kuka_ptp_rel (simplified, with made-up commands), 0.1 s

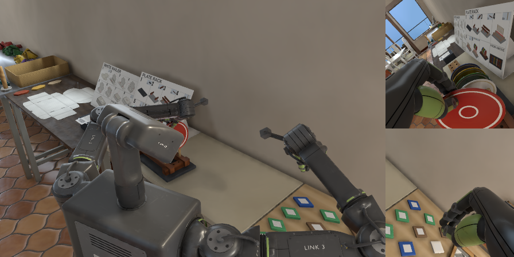R joints 105 69 -76 121 -111 84 -124, 475 -290 347, 17 -1 -98, 98 -9 17, 0, tips 16 42 123, 24 51 125, 6 50 125, -10 42 61, -21 40 55. L joints 101 28 -102 73 45 -99 106, 654 300 267, 23 27 -94, -40 -85 -34, 0, tips 15 -40 124, 23 -54 125, 7 -55 126, -10 -43 56, -22 -42 51. Torso joints 470. Base. Camera -457 -447 998, 75 44 -49, 49 -87 -3

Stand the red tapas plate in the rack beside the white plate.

R: PTP_REL {A1 0.02, A2 0.03, A3 0.02, A4 0.05, A5 0.02, A6 0.02, A7 0.02}
L: PTP_REL {A1 -0.13, A2 -3.07, A3 -0.94, A4 -7.80, A5 -1.14, A6 1.40, A7 -3.69}
L: GRIP(0.5)
